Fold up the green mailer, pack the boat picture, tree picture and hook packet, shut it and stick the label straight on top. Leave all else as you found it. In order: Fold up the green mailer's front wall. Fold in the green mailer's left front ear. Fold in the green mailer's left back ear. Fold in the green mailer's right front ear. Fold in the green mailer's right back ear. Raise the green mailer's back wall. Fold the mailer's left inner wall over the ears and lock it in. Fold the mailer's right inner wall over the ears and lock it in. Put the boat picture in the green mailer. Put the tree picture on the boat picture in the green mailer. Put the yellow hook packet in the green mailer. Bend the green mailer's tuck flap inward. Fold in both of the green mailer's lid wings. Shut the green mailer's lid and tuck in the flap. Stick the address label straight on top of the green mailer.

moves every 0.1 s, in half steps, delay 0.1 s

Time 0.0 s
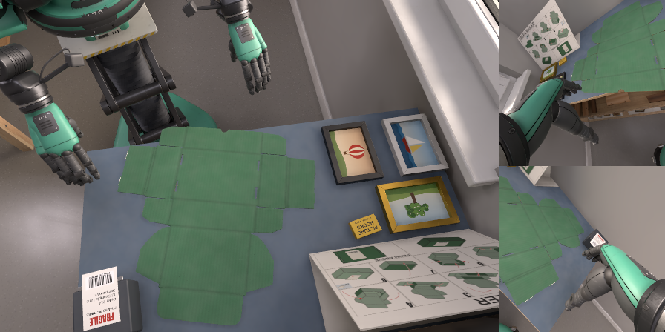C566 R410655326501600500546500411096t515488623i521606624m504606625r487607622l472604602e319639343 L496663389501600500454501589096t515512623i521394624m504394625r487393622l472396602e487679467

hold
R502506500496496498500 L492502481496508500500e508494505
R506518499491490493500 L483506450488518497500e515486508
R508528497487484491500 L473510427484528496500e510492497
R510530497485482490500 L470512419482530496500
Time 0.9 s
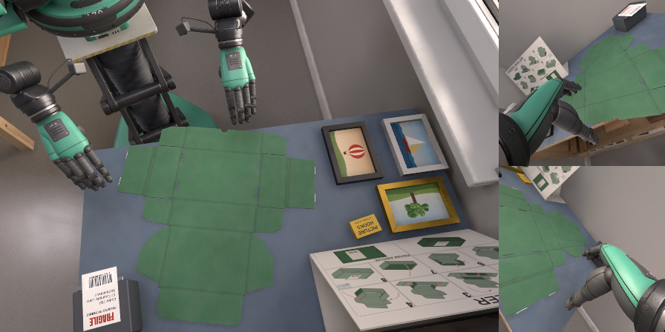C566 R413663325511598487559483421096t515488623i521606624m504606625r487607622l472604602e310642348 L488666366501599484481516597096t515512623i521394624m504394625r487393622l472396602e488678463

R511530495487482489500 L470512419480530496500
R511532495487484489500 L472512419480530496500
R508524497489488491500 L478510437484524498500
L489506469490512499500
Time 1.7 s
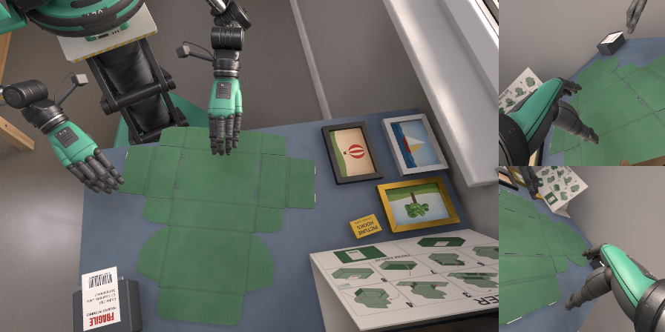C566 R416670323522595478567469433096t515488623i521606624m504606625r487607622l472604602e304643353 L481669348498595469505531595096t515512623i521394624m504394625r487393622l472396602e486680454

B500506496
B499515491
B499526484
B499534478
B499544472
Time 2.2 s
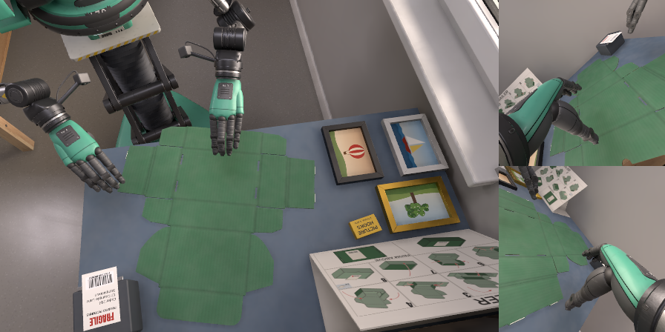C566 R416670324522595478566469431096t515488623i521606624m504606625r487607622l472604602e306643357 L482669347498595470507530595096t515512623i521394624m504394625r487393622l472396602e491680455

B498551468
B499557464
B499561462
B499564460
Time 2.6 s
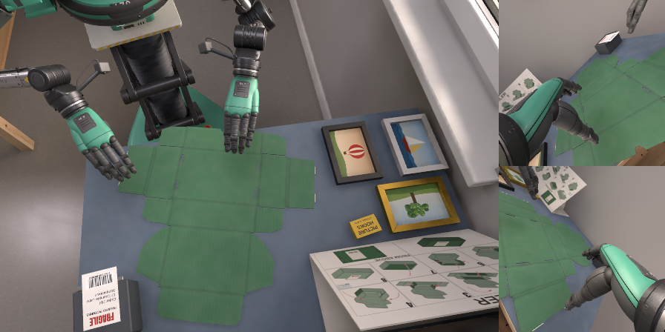C566 R423670331520595476560469426096t515488623i521606624m504606625r487607622l472604602e316643374 L490669349496595470514531594096t515512623i521394624m504394625r487393622l472396602e508680455

B499564460
B499562460
B499559463
B499554466
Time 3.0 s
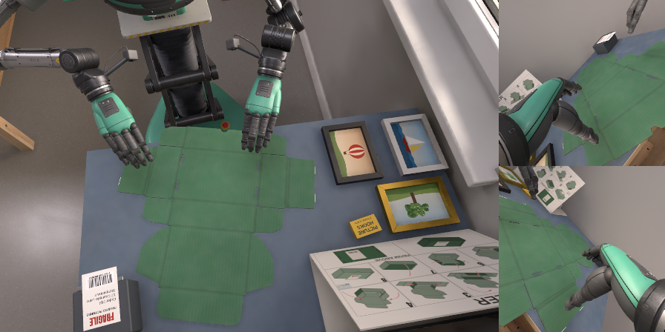C566 R434670341517595474551469420096t515488623i521606624m504606625r487607622l472604602e331643394 L503669350492595470526531592096t515512623i521394624m504394625r487393622l472396602e531680453

B499547470
B499539475
B499530481
B499520487
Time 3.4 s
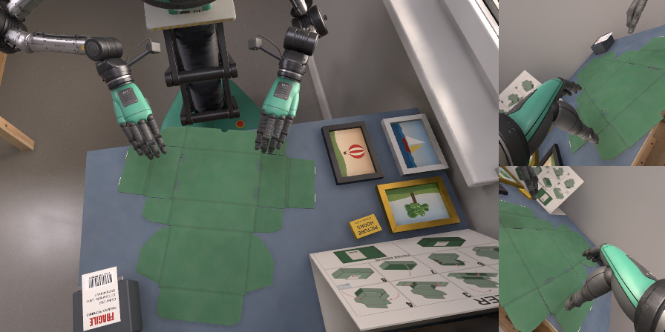C566 R442670346514595472544469416096t515488623i521606624m504606625r487607622l472604602e343643408 L512669350489595471534531589096t515512623i521394624m504394625r487393622l472396602e548680450

B499510494
hold
hold
hold
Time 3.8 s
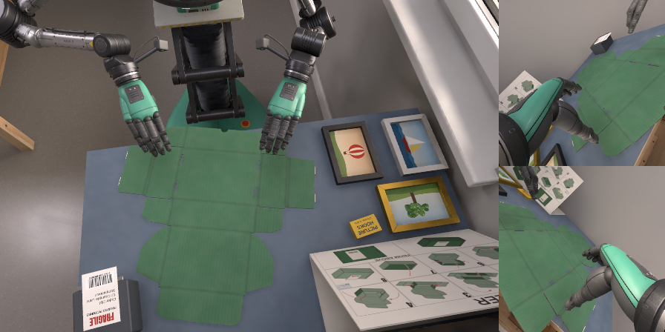C566 R445670348514595472542469415096t515488623i521606624m504606625r487607622l472604602e347643412 L514669350488595471536531588096t515512623i521394624m504394625r487393622l472396602e553680449

hold
hold
Lt504498501i500498499
Lt530479502i501490496m500493499r500498499
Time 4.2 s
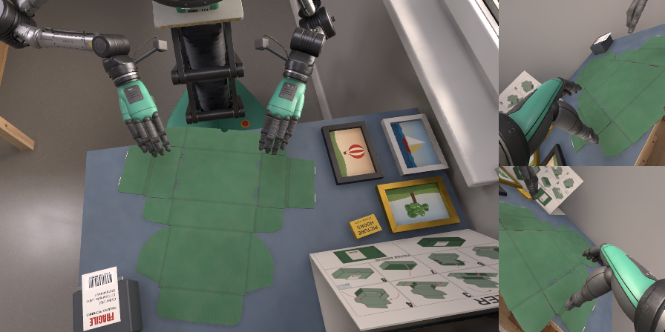C566 R444670347514595472542469415096t515488623i521606624m504606625r487607622l472604602e347643412 L514669349489595471536531588096t515512623i521394624m504394625r487393622l472396602e553680449

Lt555449491i503474485m500482496r499488496l498497498
Lt554422471i505467477m500469489r497480491l494491493
Lt520412454i505473478m500463480r496468480l490485487
Lt489433461i503483483m500476485l490483483
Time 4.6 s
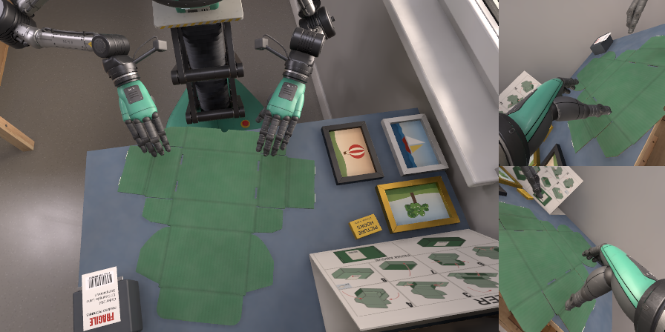C566 R444670347514595472542469415096t515488623i521606624m504606625r487607622l472604602e347643412 L514669349489595471536531588077t571466615i524372612m504375621r486381617l470394601e553680449

Li501492492m500489491r498486488l494489488
Lt485487494i500496495m501495494r499495494l497494493
Lt491494498i500498497l499496495
Rt504502501i500502499 Ll499497497
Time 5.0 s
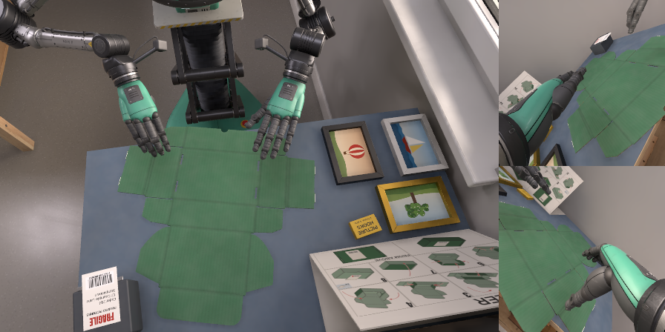C566 R444670347514595472542469415096t515488623i521606624m504606625r487607622l472604602e347643412 L514669349489595471536531588031t561400576i526357598m504350605r483357600l461380589e553680449

Rt531521502i501510496m500507499r500502499 Ll499498497
Rt555551491i503526485m500518496r499512496l498503498 Lt500500499l499498497
Rt554578471i505533477m500531489r497520491l494509493 Lt500500499l500499499
Rt519588454i505527478m500537480r496532480l490515487
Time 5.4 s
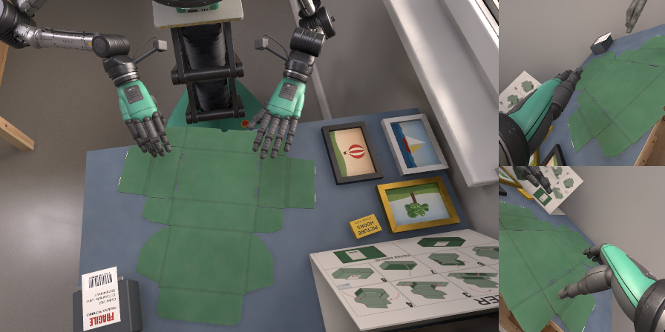C566 R444670347514595472542469415092t547508625i522616620m504614624r487611620l472605602e347643412 L514669349489595471536531588030t556396575i527356597m505347602r483356598l460377585e553680449

Rt489567461i503517483m501524485r496524482l490517483
Rt480537478i501508492m501511491l494511488
Rt486514492i500504495m500505494r499506494l497506493
Rt491506498i500502497l498504495
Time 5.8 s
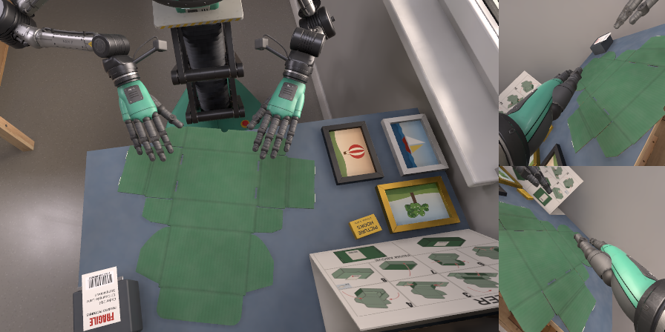C566 R444670347514595472542469415032t565598577i526642600m505649606r483642601l462620589e347643412 L514669349489595471536531588030t556396574i527356597m505347602r483356598l460377585e553680449

R500518500t495503499l499503497 L500518500
R498560500l499502497 L498560502
R496596502l500502498 L496596502
R496612502t501500500r500500499l500501499 L496612504
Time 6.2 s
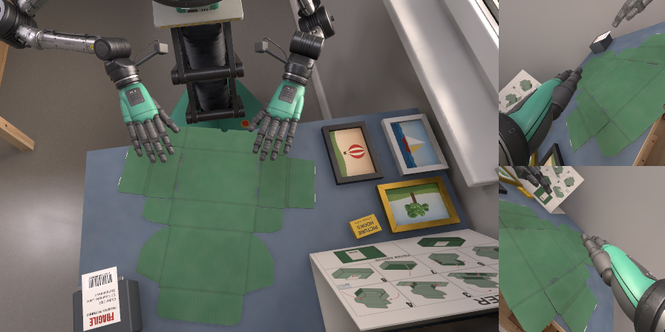C566 R444674347514595472542469415030t556604575i527644597m504653602r482645598l460622586e347645412 L514674349489595471536531588030t556396574i527356597m505347602r483356598l460377585e552681452

R496610502 L498610502
R496610502t499501500r500500499 L498612504
R496600502t497501500l500501499e509530513 L498602502
R498582502t498501500 L498582502
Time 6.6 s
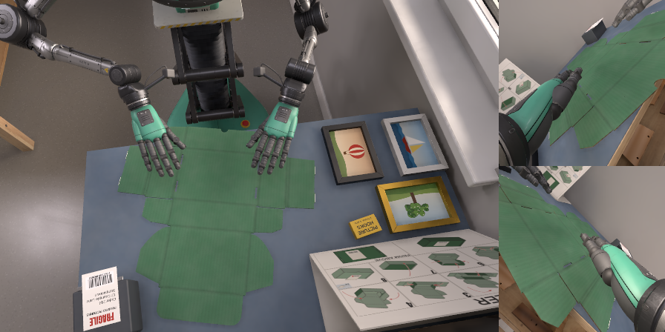C566 R443696347514595472542469414030t557603575i527644597m504653602r482645597l460623585e348652417 L513696350488595472536531588030t556396574i527356597m505347602r483356598l460377585e549685462

R500564502 L498562502
R500554502 L498554502
R496540496500498502500t501500500 L497542508500496500500
R490520483500492500500r500500501 L490524523500492500500m500499500
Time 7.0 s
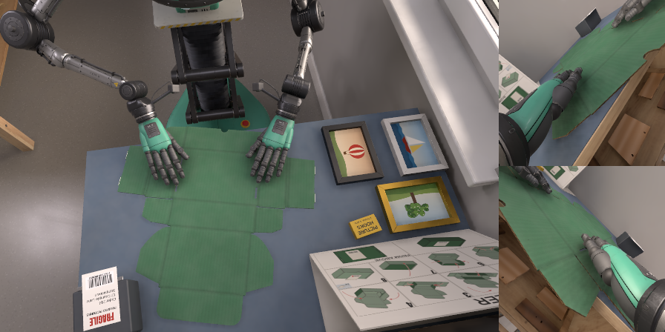C566 R443710348514595472542469414029t555604575i527644597m504653602r482645597l460624584e350657418 L512709350488595472536531588030t556396574i527356597m505347602r483356598l460377585e547686466

R485514472502486502500t499500500m501500501 L482516536504484498500m499502504
R481512466504478502500i500498503m501499502 L476512542504478498500i501503504m500504506
R484510464506472503500t499500500r500498502 L473512544506472499500m500503505r500503504l500503503
R484508462506468503500t501500500i499496504m500496506r500497504 L471512545506468499500i501504505m501504505
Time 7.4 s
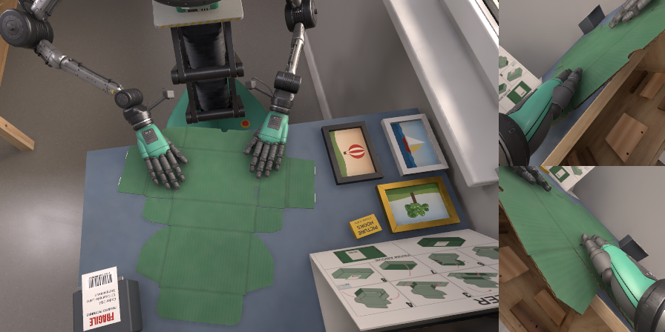C566 R442713345516594471548467418032t555604575i527646594m504657598r483647595l460624584e349655418 L510712354490594468529533590033t556396574i526354593m504342597r482352594l460377585e541689473

R488506463506474503500i499497504m500495506r500496504 L476510540508470499500i501505506r500504505l500502501
R491506473506484503500i499497504m500494508r499497504 L483512526508480499500i501505506m501505506r501505506l500499498
R494508483508492503500i499495505m499494507r499498502 L493512513508490499500m501506506r501505506l500499498
Rt501500500i499497503m499494507r499497504 Lr501505506
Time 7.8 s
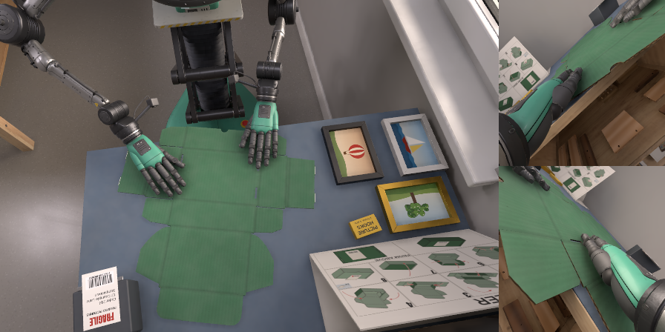C566 R439712338522594474563466430032t556604575i527645595m505656599r483646596l460624584e348649414 L505712362496594466510534594032t556396574i527355595m504344599r482353595l460378586e527692482

Ri499497504r500496504 Li500505505m501506506r501505506l500500501
Ri499496505m498494506r499498502 Lm501506506r501505506l500500501
Li500505505m501505504
Rt499500500i499497503r500497503 L500516504i500505505m501506506r500504505
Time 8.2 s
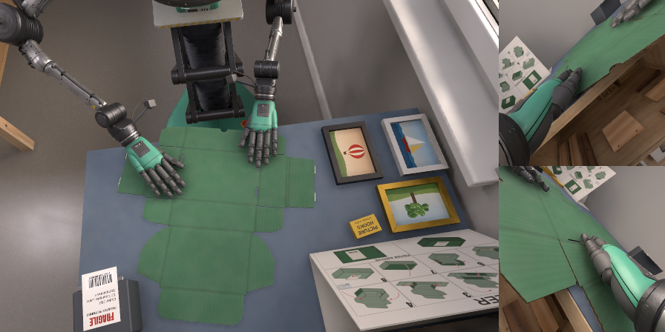C566 R439712337523594475565466432031t557603574i527645596m506655600r482645597l460624584e348648413 L504711362497594466508534594031t556396574i527356596m504345600r482354596l460377584e526692483

Ri499497503m498494506 Li500505506m501505503r500504504
Ri499496504m498494507r500497503 Li499505506m501505504
Rr500497503e504506500 Lm502503502
Rm497493507e505520509 Lm502504502r501506506
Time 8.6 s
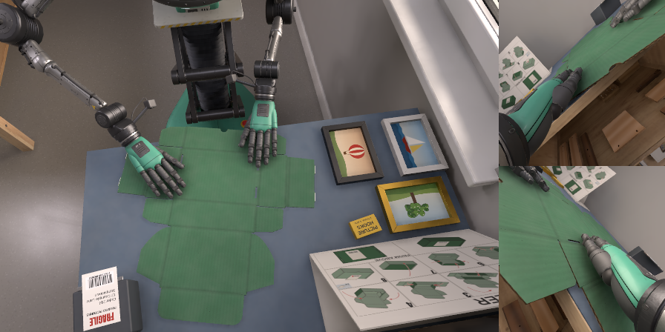C566 R439712337523594475565466432031t556604574i527644596m505654600r482645597l460624584e348648413 L504711362497594466508535593031t556396574i527356596m504345600r482354596l460377585e525692483

Ri498496504m497493507r500497503e507530515 Lm502502501
Rr500497503e508536517 Li499507507m502503502
Rm497493508r500497504e510538519 Lm501505505r501507507
Ri499496505r500498503e512542521
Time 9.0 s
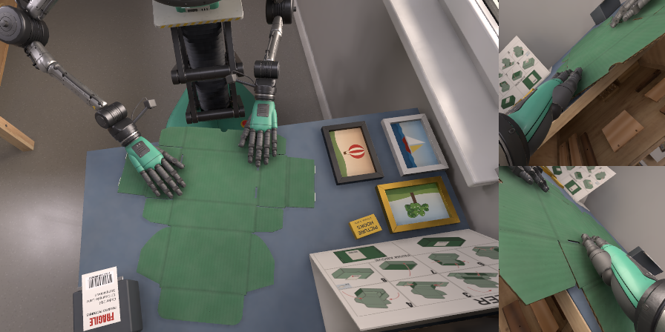C566 R440712337523594475565466432030t556604574i527643597m505654601r482644598l460624584e349653416 L504712362497594466508534594031t556396574i527355595m505345598r482354596l460377585e526692483

R498512500i499495505r500497504e516544524 L500514504508500499500i499507508m501505506r501507507
R496514498508500505500i499496505r500497503e516540520 L499514508m501505506r501507508
R489514489508496505500i499496504e510516501 L492514521508494499500m501505507r501506507e495498514
R482516478508488505500r501498502e504490480 L482516536508488501500i500507508r501506507e489496527
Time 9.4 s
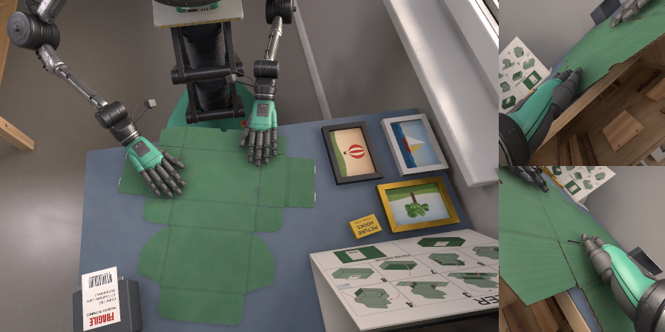C566 R439712337523594475565465432030t556604574i526643598m504653602r482644599l460624584e351661421 L504711362497594466508535593030t556396574i526356596m504346599r482355597l460377585e525692483

R477514468507480507500e502470464 L475516546510478501500m501505507r501507507e476494536
R478514464507476507500e506470458 L473516546510474501500m501506507e464494537
R481514466509478507500r500499502e512480463 L474516538510474499500i501507507m501506507e461496528
R487514473510482505500r499499501e515492471 L481516528510478499500i501508507m500506508r500506507e466496519
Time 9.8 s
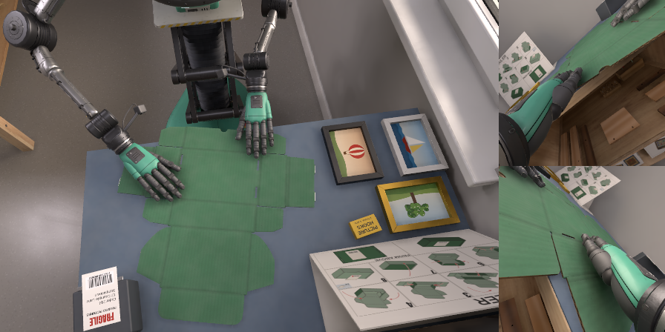C566 R437712333525594476572465440030t556604574i528643597m505654602r483644598l460624584e351657417 L501711369500594465499535594031t556396574i526356597m505346600r483355597l460377585e521691490

R492514483i497496504 L488516517i501507507e481498508
Rr499499501 Lr500506507e494500501
Ri497496505r499499501 Li500506506m499508508r500506506
Ri497497504m496493507 Lm499509509
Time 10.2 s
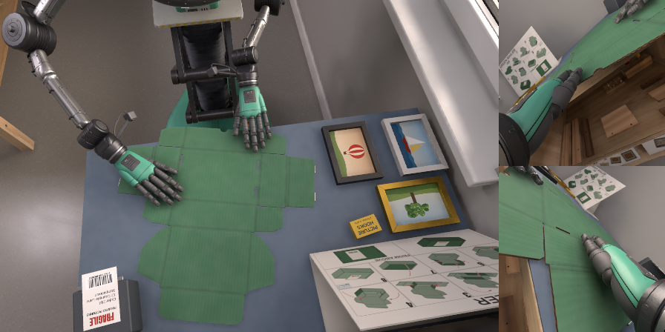C566 R436712329528594479578465448030t556604574i528643597m505654602r483645598l460624584e352656414 L498711373505594466488535593031t556396574i527357597m505345601r483355598l460377585e517690493

Ri497496505r499498501 Lm499508508
Ri497497504 Lm499506507
Lm499507507
R493514489507498507500i497497503r499497503 L497518514508496501500r500505505e501500506
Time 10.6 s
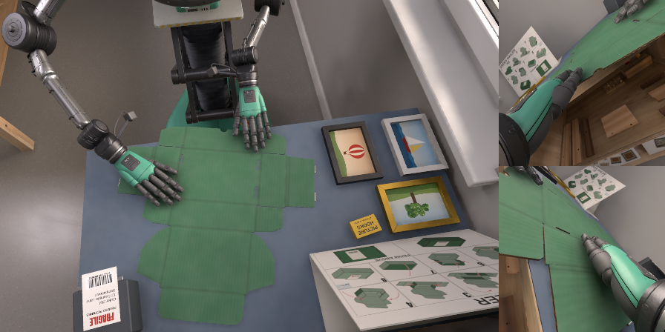C566 R436712329528594479578465448030t556604574i527643597m505654602r483644598l460624584e352656414 L498711373505594466488535593030t556396574i527357597m505346601r482356598l460377585e517690493

R486512478507492507500r499498503 L487518529508490501500e502496516
R481514468507484507500i498497503m496492508 L480518542510482503500e496492522
R480514464507478507500i498496504r499498503 L475516546510474503500m500508508e484492520
R482514464508476505500r499499501 L476516542510472501500e476494516
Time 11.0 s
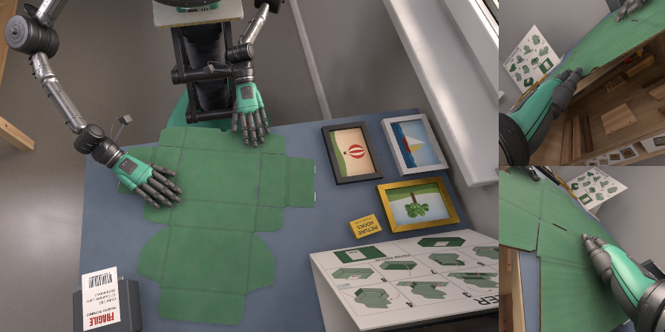C566 R435712327528594481580466452030t556604574i526644597m505654601r482644598l460624584e354658412 L496711376506594465484535592030t556396574i527357597m504346601r482356598l460377585e517689496

R485512468508480505500 L478516534510474501500e475496510
R490512477507486507500 L486516523510482503500m500508509e481498504
Ri499496504 L493516513
Lm499508509
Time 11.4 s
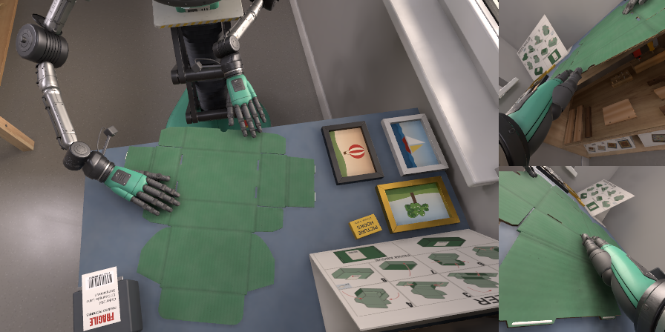C566 R432712321532594486588465467030t556604574i526643597m505654601r482644598l460624584e361660408 L492711383511594467468535588030t556396574i528357597m505346601r482356598l460377585e513688499

Li499506507r501503504
Rm496492509 Lr501503503
Ri499496505 Li498506507r501503503
hold
R498508496i499496504m495492508r499500501 L500510502r501502502
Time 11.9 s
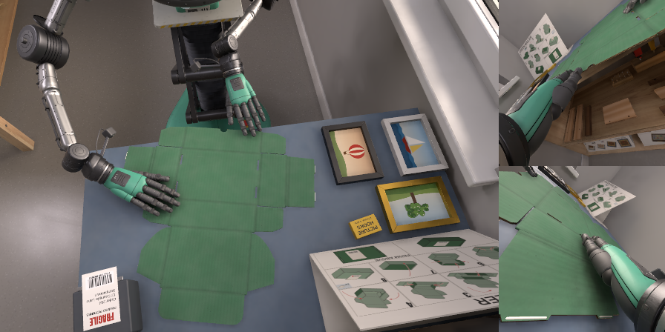C566 R432712321531594486588466467030t556604574i527643597m505654601r482644598l460624584e361660407 L491711384512594467467535588031t556396574i527356597m505345601r482357599l460377585e513688499

R498486496m495491509 L500488500i498506506m499509510e520508480
R498460496m495491508r500499501 L500460500i498505506r502501501e538516460
R498432496i499497503r501500500 L502432498i499505505m499508508r501499499e546518444
R500414500i500503498m501500499 L500414498i501498498m500502501r500497497e541518434
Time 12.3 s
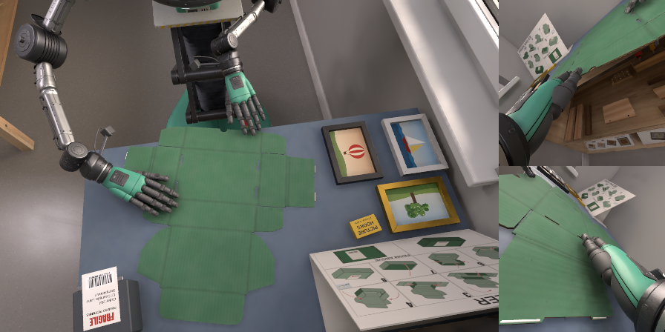C566 R431709320530595487588468466025t556604574i526640600m501648608r481644599l460624584e360658407 L491708384511595469467533589026t556396574i526361602m504351607r483358601l460377585e516689496

R500402500i501504497m504506494 L500404500i501497496m500496496e534516423
R500412502i501503497m504507494 L500412500i501495494m501493492e511514433
R500444500i501502498r500500499 L500446500m501494494e496510459
Ri500502497m501503497 L500480498
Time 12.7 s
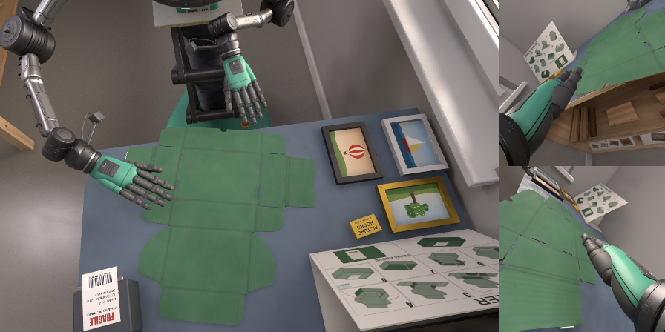C566 R431691321528595488589469465029t556604574i526643598m503651605r482645598l460624584e356651406 L492691385511595471467531589027t556396574i526358599m504350606r483356598l460377585e523692483

Ri500502498 L500498500
Rm500501499 Lm500500499
Ri500499501
Rr500500501 Lt504502502i500502503m499500500
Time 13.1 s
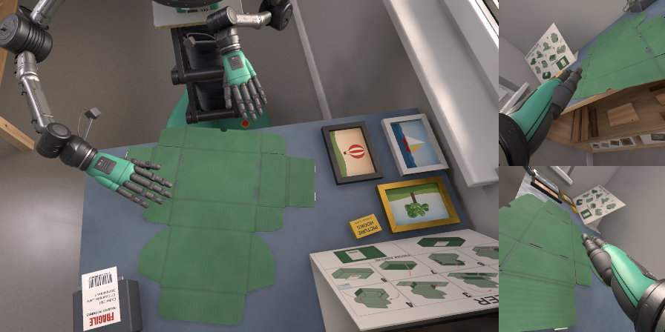C566 R431689320528595488589469465031t556604574i527645596m504654602r482645597l460624584e355650405 L491688384511595471467531589030t556396574i527357597m505347603r483356598l460377585e522693481

Lt519521513i498511511m500507507r500502502
Lt520550532i496521519m500521516r501511510l502504504
Lt496577544i495528521m500532520r503519515l505508509
Rr500500499 Lt452590538i496526516m500536515r504527518l509514514
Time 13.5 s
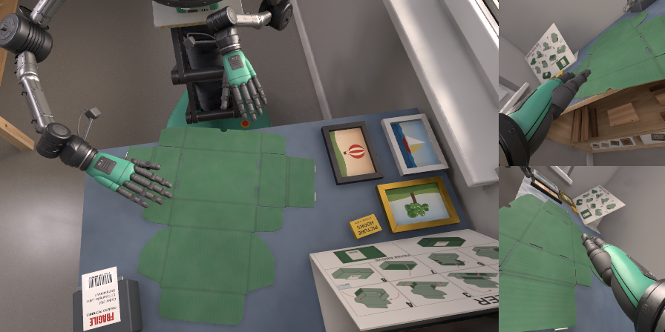C566 R431689320529595488589469465030t556604574i527644597m504654602r482645598l460624584e355650405 L491688384511595471467531589040t573416587i525367608m504356610r483359602l461378586e522693481

Lt442569519i498517509m500525508l510516513
Rr500500499 Lt461537503i500509504m500513502r502515507l506510508
Lt486517496i500503501m500505500r501510504l503505503
Lt492506498l501501501
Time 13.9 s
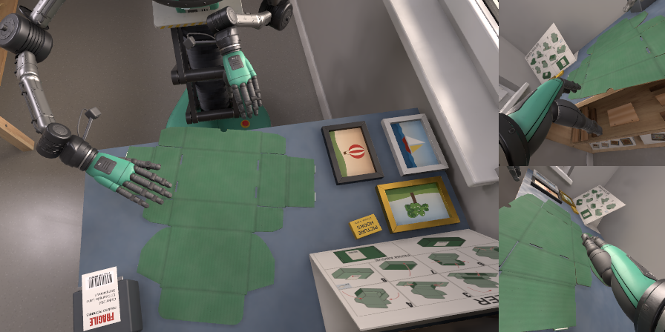C566 R431689321529595488589469465030t556604574i527644597m504654602r482645597l460624584e355650405 L491688384511595471467531589096t523506625i521393624m504392625r487386619l471394601e522693481

Rt504498501i500498502m500499500 Lr500504501
Rt520479513i498489511m500492507r501497503
Rt520450531i496476520m500481515r502489511l502496505
Rt496422545i495468523m500470519r503480517l506489512
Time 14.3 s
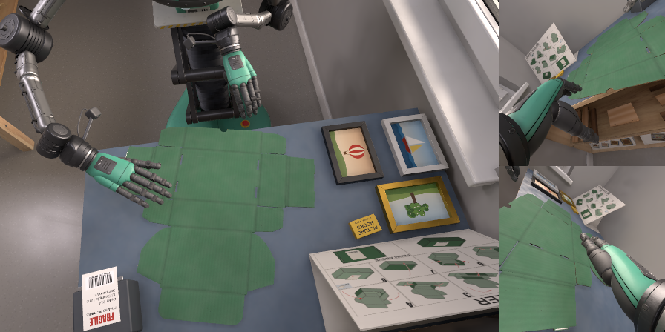C566 R431689321529595488589469465032t563599577i526640600m504651604r482644598l460624584e355650405 L491688384511595471467531589096t515512623i521397625m504394625r488393622l472395602e522693481

Rt452410537i497477514m500469515r504474517l509487513
Rt446433520i498485508m500472509r503474514l508488511
Rt457461502m500484503r502483508l505493506
Rt481484497r501491504l503494504
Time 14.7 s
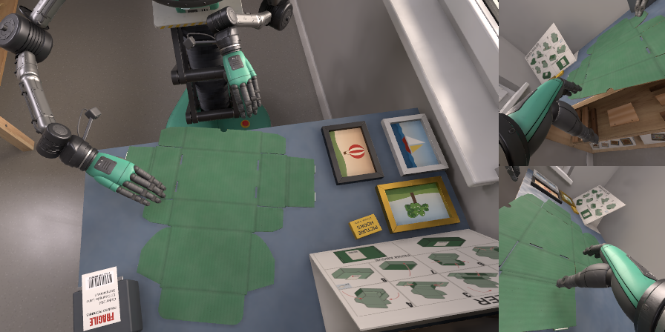C566 R431689321529595488589469466093t536504626i521609623m504614624r487616618l469611597e355650405 L491688384511595471467531589096t515512623i521397625m504394625r488393622l472396602e522693481

Rt491493498l502496503
hold
hold
hold
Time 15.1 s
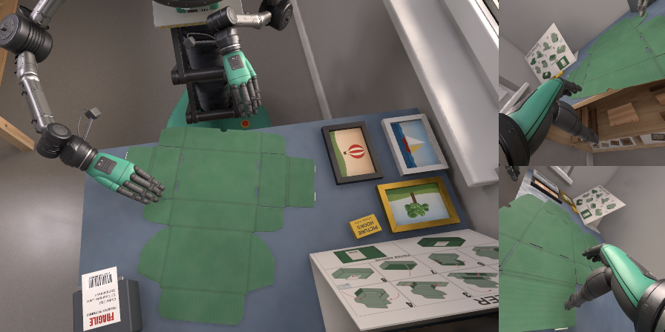C566 R431689321529595488589469465096t516488623i521606624m504607625r487607622l471605602e355650405 L491688384511595471467531589096t515512623i521397625m504394625r488393622l472396602e522693481

R511498515494514497500t500501500i500496501m500499500r500499500 L492498475496516502500t500495501i501500500m500502500r500501500l500501500
R523496532490526495500t500506501i500489501m500493500r500493500l500495503 L485496452494532503500t500489501i500506500m500508500r500507500l500505503
R532494545487532493500t500512501i500485501m500488500r500488500l500491505 L482494440492540503500t500484501i500510500m500513500r500512500l500508504
R534494546487532491500t500515501i500487500m500488500r500489499l500491504 L482492442492540503500t500487500i500510499m500513500r500512500
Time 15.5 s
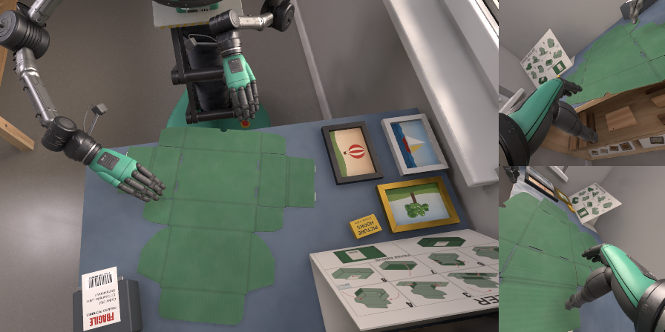C566 R433689323529594483585467459096t515490623i521601625m504605625r488605622l472603603e352649409 L490688380507595469476532591094t515507624i521399626m504397625r488396622l472397603e524693478

R534496546487530491500t500513500i500488500m500488500r500489499l501490504 L484494442494540503500t500488500i500510499m500513500r500512500l500507503
R534496546487528491500t500513500i500488500m500488500r500489500l501492503 L484494444493538505500t500487500i500512500m500512500r500512500l500507503
R533494548487528491500t500513500i500488500m500488500r500487500l500490502e494536538 L486494444491538505500t500486500i500514500m500512500r500512500l501511503
R535494550487530491500t500513500i500488500m500488500r500488500l500487501 L486494444491540505500t500488500i500513500m500512500r500512500l501514502
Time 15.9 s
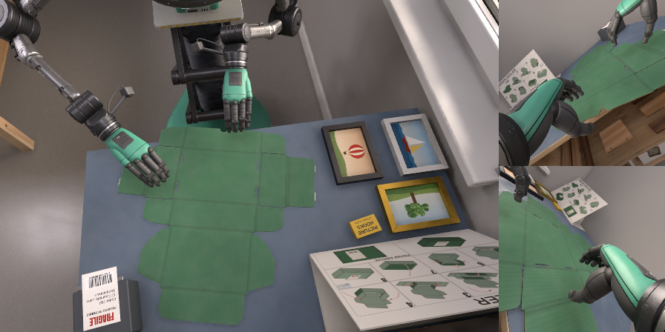C566 R440687331529590468573458446064t515507624i521583625m504588625r488589621l473591609e346647416 L486687368497593465500535594061t515490624i521414625m504414625r488412622l472407608e530692470

R535496550487532493500t500511500i500495500m500488500r500488500l500489500 L486492444491542505500t500490500i500512500m500512500r500512500l500513500
R533494548487534493500t500503500i500496500m500495500r500495500l500491499 L486492444491542505500t500492500i500511500m500512500r500512500l500510499
R533496548487534493500t500502500i500498500m500495500r500495500l500497500 L488492444491542505500t500495500i500506500m500507500l500508500
R533496548485534490500t500499500i500499500m499500500r500497500l500498500 L488494444491542505500t500493498i500504499m500502499r500507500l500509500
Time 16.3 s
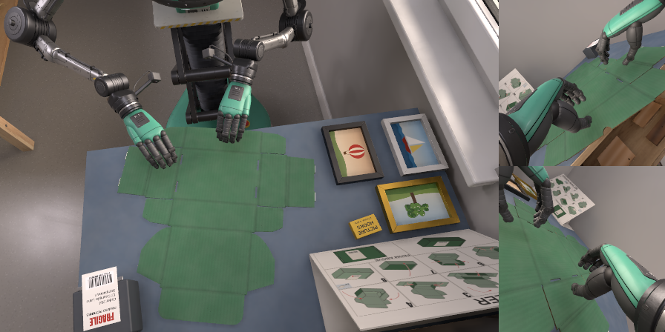C566 R447686341526585455557449436039t515520624i521573625m504574625r488575621l473576609e349662425 L483686357485592463525540588031t515476624i521430625m504429625r488428622l473424609e539689460

R535498550485534492500t501512498i500494499m500496499 L490494445491540505500t500501500i500501500m500501500r500501500l500501500
R535500550487534493500t500502500i500499500m500498500 L492494445491540505500t500499500r500503500l500504500
R535500552487534493500t500509498i500495499m500497499 L492494445493542505500t501485496i500508498m500504499l500503500
R537500552487534493500t499496501i500502501m500500501 L494494443493542505500t500501500i500500501m499500500r500501500l500501500
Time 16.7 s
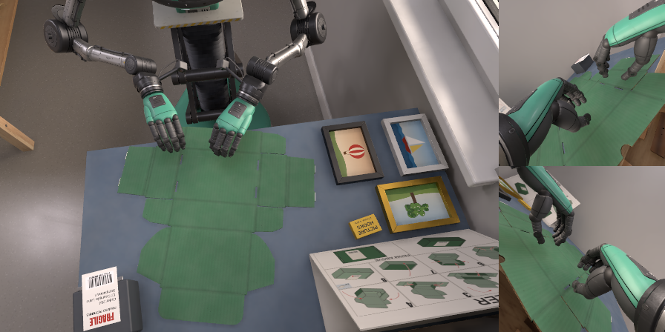C566 R452685349521580443541440431031t516525624i521569625m504572625r488572621l473574609e362679438 L480685348474590464544544578025t515472624i521434625m504432625r488433622l473429609e547683449

R539502554487534493500 L494496443491540505500t500499500i500501500m500501500r500501500l500502500
R541502554487534493500 L496496443491540505500t501488496i499507498m500504499l500501500
R541502554486534495500e584526559 L496496443492540503500t500502501i500500501m500502501
R541500552486532495500e578518544 L496496443494542503500t501493498i500505499m500502500
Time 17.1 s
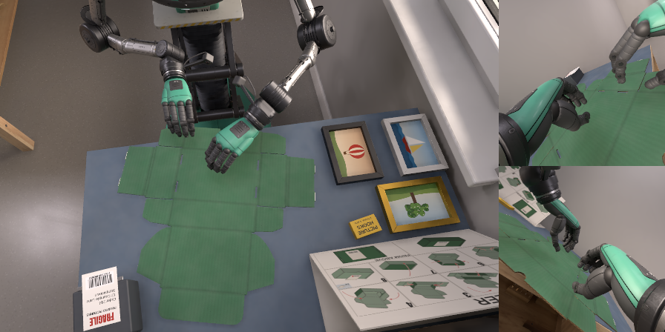C566 R459685359511573433520432429033t515523624i521570626m504572626r488572621l473574609e380690454 L479685337463588469563548561019t515469623i521436625m504434625r488435622l472432609e550675435

R541500552487532493500e568512525 L496498443494540503500t499510503i501495501m500499501
R541502552487532493500e567510517 L496498443493540505500
R530500537490522495500 L496496459494528503500
hold
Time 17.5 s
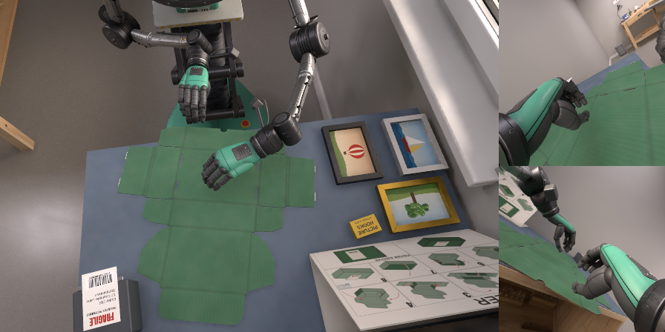C566 R468685371497566425499425434034t515522625i521571626m504572626r488572621l473574609e394693460 L478684324452585479577552536016t515468624i521437625m504436625r488435622l472433609e541669420

R502500502
R500498500500500500500
hold
hold
